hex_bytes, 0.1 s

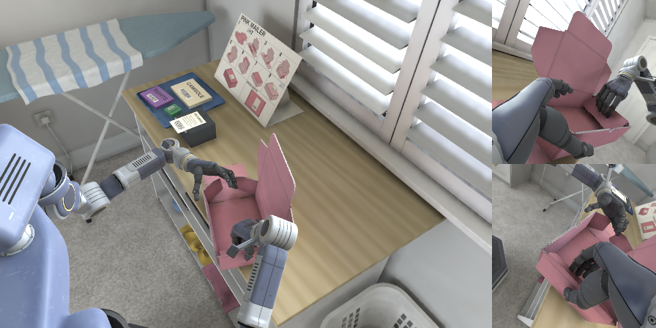R -16 951 580, -7 100 -5, -50 1 87, 29, tips 13 26 124, 20 70 125, 4 70 125, -12 71 121, -28 71 109. L -108 932 779, 25 25 -93, -93 32 -17, 96, tips 16 8 123, 21 -106 123, 4 -111 121, -13 -114 118, -28 -111 98. Base. Camera 1773, -1 72 69, 100 1 0

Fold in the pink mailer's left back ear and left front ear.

800800800800800800DBD8008008008008008008008008008008008008008008008008008008008008000008067D8818800800800800800800801811805800800800800800800
